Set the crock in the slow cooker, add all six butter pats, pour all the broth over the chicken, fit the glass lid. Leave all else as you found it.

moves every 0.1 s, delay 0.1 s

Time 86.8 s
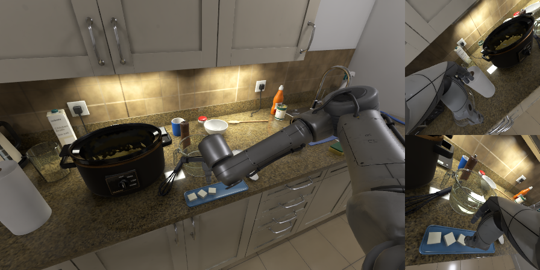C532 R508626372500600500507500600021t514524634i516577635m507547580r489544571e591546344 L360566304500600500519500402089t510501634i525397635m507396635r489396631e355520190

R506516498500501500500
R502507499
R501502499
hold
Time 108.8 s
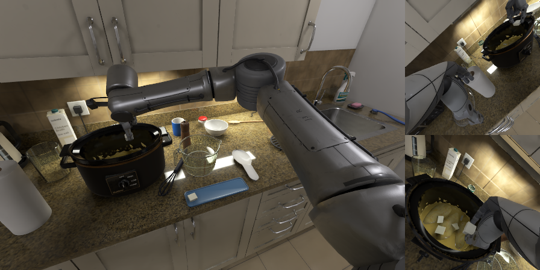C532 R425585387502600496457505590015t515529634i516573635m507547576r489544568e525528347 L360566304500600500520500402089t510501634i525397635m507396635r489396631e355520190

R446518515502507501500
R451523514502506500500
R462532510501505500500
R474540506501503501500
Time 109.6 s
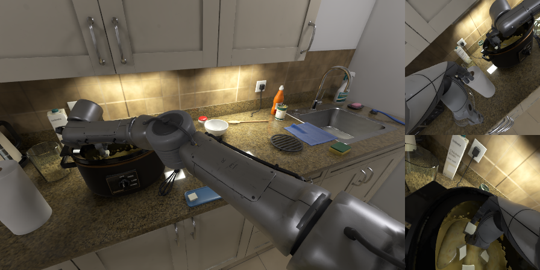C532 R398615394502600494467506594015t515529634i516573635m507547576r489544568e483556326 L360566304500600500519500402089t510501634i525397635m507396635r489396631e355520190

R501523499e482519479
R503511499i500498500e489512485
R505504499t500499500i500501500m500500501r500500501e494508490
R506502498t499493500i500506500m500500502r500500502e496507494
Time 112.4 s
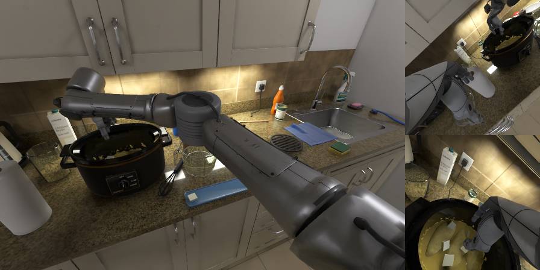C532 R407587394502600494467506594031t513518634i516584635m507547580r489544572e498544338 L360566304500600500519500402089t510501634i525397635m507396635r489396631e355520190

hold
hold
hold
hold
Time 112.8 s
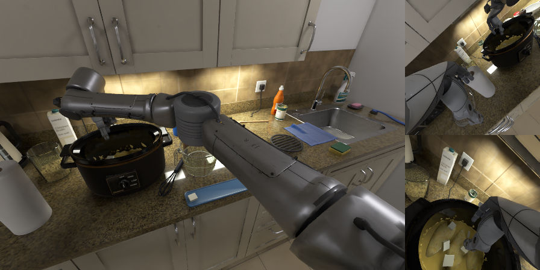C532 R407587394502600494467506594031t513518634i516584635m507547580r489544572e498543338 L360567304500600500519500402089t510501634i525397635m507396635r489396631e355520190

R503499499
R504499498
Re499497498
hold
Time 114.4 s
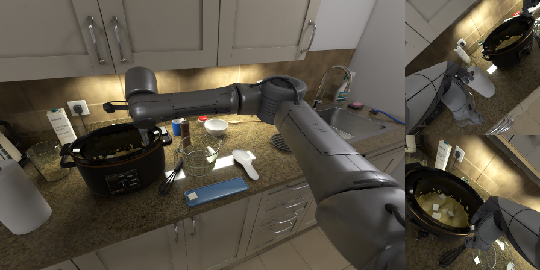C532 R454583377500600499462501592024t514522634i516579636m507547579r489544571e554539353 L360566304500600500519500402089t510501634i525397635m507396635r489396631e355520190

R544516485t500499500i500500499
R538526487500498499500t500499500i500501500
R533535488500498500500
R530541489500498500500
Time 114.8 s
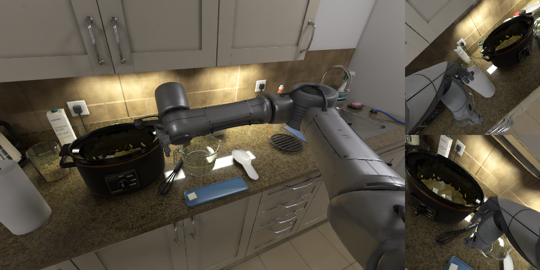C532 R470594371500600499459501591025t514522634i516580635m507547580r489544571e571545351 L360566304500600500519500402089t510501634i525397635m507396635r489396631e355520190

R529543489500498500500e526522494
R529543489500498500500
R529543490501498500500
R527543490
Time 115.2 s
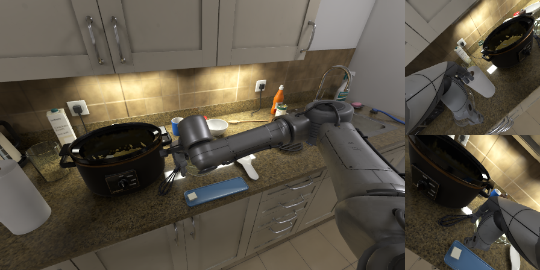C532 R482613367500600500456500590025t514522634i516580635m507547580r489544571e584556348 L360566304500600500519500402089t510501634i525397635m507396635r489396631e355520190

R522540492500499500500
R517536494
R510527496500499501500e507514495
R505518497
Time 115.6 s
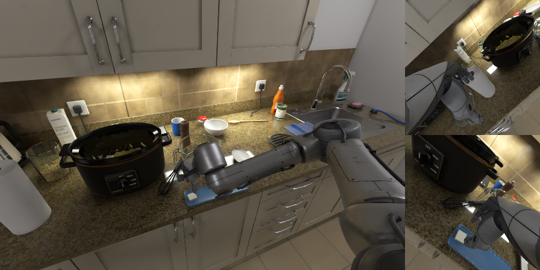C532 R489629364500600500455500589025t514522634i516580635m507547580r489544571e590565344 L360566304500600500520500402089t510501634i525397635m507396635r489396631e355520190

R502508499
R501502499
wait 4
R500499500
hold
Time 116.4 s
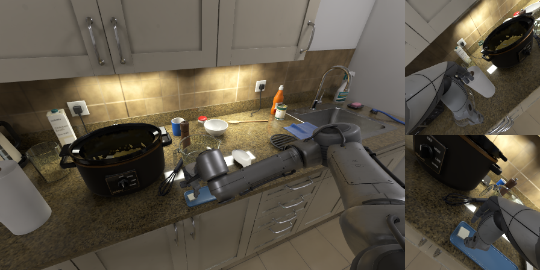C532 R490632364499600500454500589025t514522634i516580635m507547580r489544571e590567344 L360566304500600500519500402089t510501634i525397635m507396635r489396631e355520190

hold
hold
R501509499500500499500t500502500i500499500
R501517498t500504500i500497500m500500498r500500498
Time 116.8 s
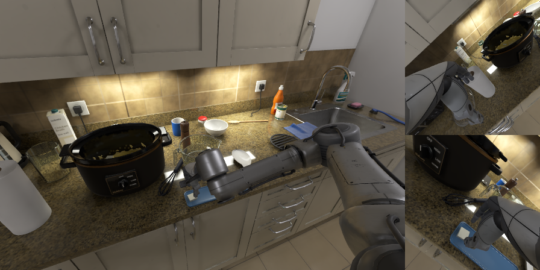C532 R489633364500600500454500589024t514522634i517580635m507547580r489544571e590568344 L360566304500600500519500402089t510501634i525397635m507396635r489396631e355520190

R502518499t500501500i499499500m500501500r500499500
R502514499i500499500m500500501r500500501
R501511499t500499500m500500501r500500501
R501507499
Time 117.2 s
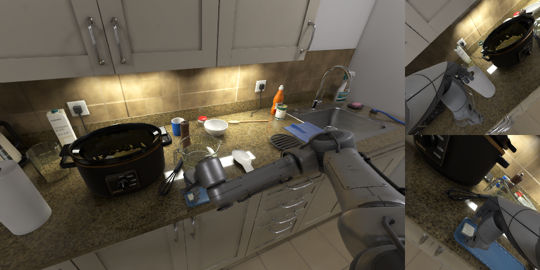C532 R490640364500600500454500589023t514523634i516578636m507547580r489543572e589573344 L360566304500600500519500402089t510501634i525397635m507396635r489396631e355520190

R501503499
hold
Rt500502500i499498500
Rt501505500i500495500
Rt501505500
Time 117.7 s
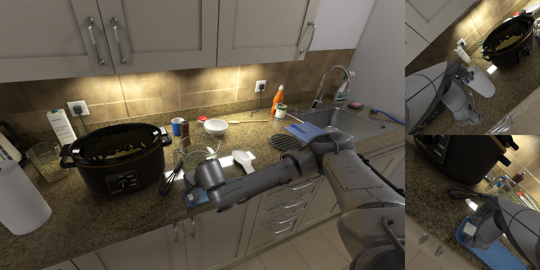C532 R490641364500600500454500589019t514526634i516577636m507547580r489543572e590573344 L360566304500600500519500402089t510501634i525397635m507396635r489396631e355520190

Rt501505500i500494500
Rt500502499i500496499m500500499r500500499
Rt500503499i500496499m500500498r500500498
Rm500500497r500500497
Ri500497500
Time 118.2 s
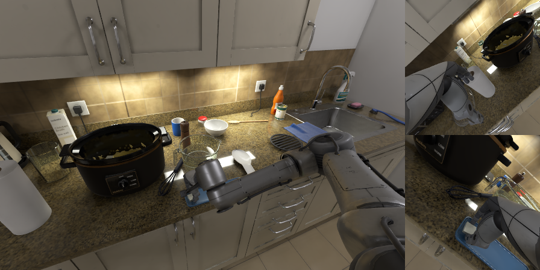C532 R490641364500600500454500589013t515530634i516572635m507547579r489543570e590573344 L360566304500600500519500402089t510501634i525397635m507396635r489396631e355520190

Rm500500498r500501498
hold
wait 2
R501499499
R501496499t500502500
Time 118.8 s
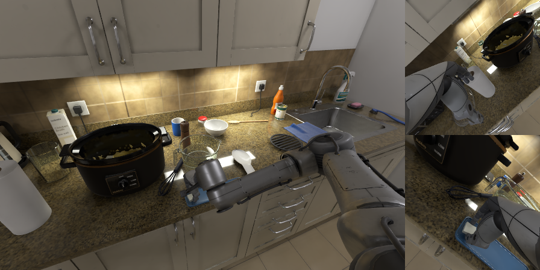C532 R490641364500600500454500589013t515530634i516572635m507547576r489544568e590573344 L360566304500600500519500402089t510501634i525397635m507396635r489396631e355520190

R501492499
R501486499
R501482500t500502500
R501482500t500502500i500497500
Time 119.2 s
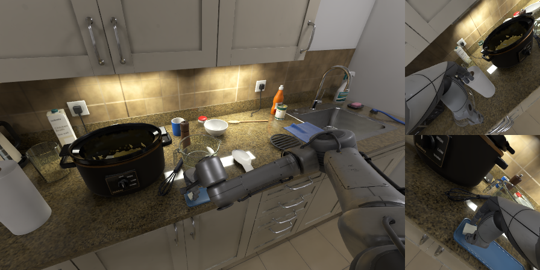C532 R490636364500600500454500589012t515531634i516571635m507547576r489544568e590570344 L360566304500600500519500402089t510501634i525397635m507396635r489396631e355520190

R501487499e499489502
R501493499t500503499i500497499
Rt500503500
hold
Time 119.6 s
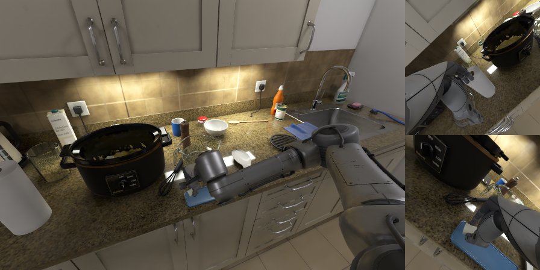C532 R490633364500600500454500589010t515531634i516570635m507547576r489544568e590567344 L360567304500600500520500402089t510501634i525397635m507396635r489396631e355520190

Rt500502500i500498500m500500501r500500501
R500497500i500499500
R497487501m500500502
R493476503r500499501
R491471504
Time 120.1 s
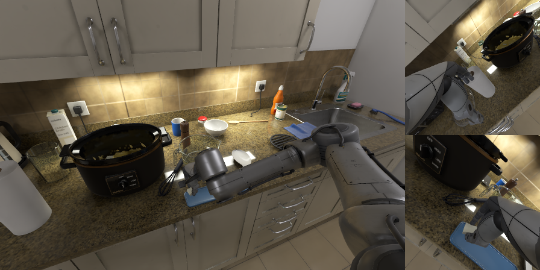C532 R488629365500600500454500589010t515532634i516570635m507547577r489544569e589565345 L360566304500600500519500402089t510501634i525397635m507396635r489396631e355520190

R489468504500501500500
R483459508500502500500e481475509
R476449512500502500500t500501500e474468511 Le499501503
R472444513499502499500r500500501e469468510
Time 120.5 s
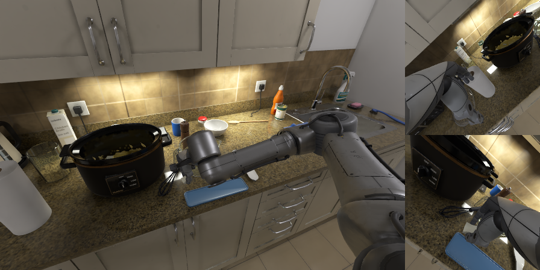C532 R482613368500600500456500590010t515532634i516570635m507547578r489543569e581554349 L360566304500600500519500402089t510501634i525397635m507396635r489396631e355520190

R470444513499502500500e468469508
R469448514500502500500e466470506
R467455515500503500500 Le501496502
R460468519500503500500
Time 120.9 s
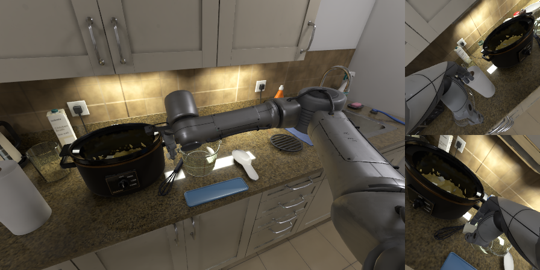C532 R468589374501600498459502591010t515532635i516570635m507547578r489543570e566540352 L360566304500600500520500402089t510501634i525397635m507396635r489396631e355519190

R454482522
R449493525501502500500m500500501
R445500527501503500500
R445507526501503501500
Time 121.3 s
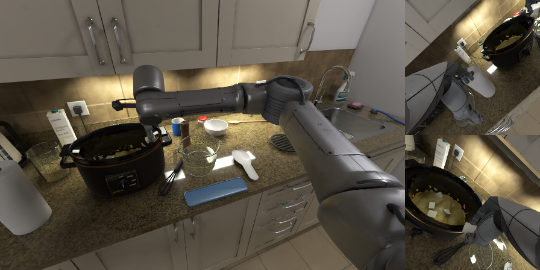C532 R446583385502600497462503593010t515532635i516570635m507547578r489543570e541539353 L360566304500600500520500402089t510501634i525397635m507396635r489396631e355519190

R447512525501503501500
R452520524501502501500e440513486
R457527521501502501500
R467535516500502501500
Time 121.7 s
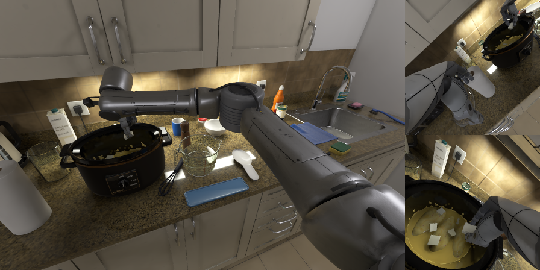C532 R423589396502600496466505594010t515532635i516570635m507547579r489543570e515543347 L360566304500600500520500402089t510501634i525397635m507396635r489396631e356519190

R477543511500501500500
R487548506499500500500
R493549502498500500500
R497544501499500500500
